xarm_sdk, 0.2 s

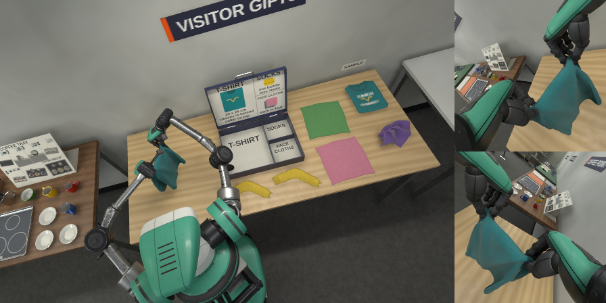R 604 -198 1121, -6 4 -100, 54 84 1, 2, tips 14 35 125, 22 51 126, 3 53 125, -13 48 122, -27 49 109. L 510 -79 1119, 3 -6 -100, -96 -28 -1, 2, tips 17 -36 125, 22 -53 126, 3 -53 125, -13 -47 122, -28 -49 109. Base. Camera -269 -167 2270, 44 -20 -87, -65 -75 -16
right.set_servo_cartesian([603.7, -197.5, 1120.9, 179.6, -4.0, 147.4])
right.set_gripper_position(18)
right.move_thumb(14.4, 35.2, 125.0)
right.move_index(22.3, 51.5, 126.0)
right.move_middle(3.0, 53.0, 125.3)
right.move_ring(-13.0, 48.0, 122.3)
right.move_little(-27.2, 49.2, 109.4)
left.set_servo_cartesian([510.2, -79.1, 1119.4, -179.6, -3.9, -74.1])
left.set_gripper_position(21)
left.move_thumb(16.8, -35.9, 125.2)
left.move_index(21.8, -52.9, 126.4)
left.move_middle(3.5, -53.5, 124.5)
left.move_ring(-12.6, -47.5, 122.2)
left.move_little(-27.9, -48.9, 109.3)
base.move(0.0, 0.0, 0.0)

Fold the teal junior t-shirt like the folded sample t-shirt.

right.set_servo_cartesian([596.5, -196.0, 1128.1, 179.9, -4.4, 141.9])
right.set_gripper_position(0)
right.move_thumb(19.4, 69.2, 109.3)
right.move_index(18.7, 31.7, 116.7)
right.move_middle(4.2, 44.4, 121.1)
right.move_ring(-12.8, 47.2, 121.9)
right.move_little(-28.0, 49.9, 109.4)
left.set_servo_cartesian([515.8, -67.2, 1126.9, -179.6, -3.9, -79.6])
left.set_gripper_position(0)
left.move_thumb(19.3, -70.4, 108.5)
left.move_index(19.3, -32.1, 117.5)
left.move_middle(4.2, -47.0, 121.5)
left.move_ring(-12.5, -47.4, 121.8)
left.move_little(-27.7, -49.4, 109.3)
base.move(0.0, -0.1, 0.0)
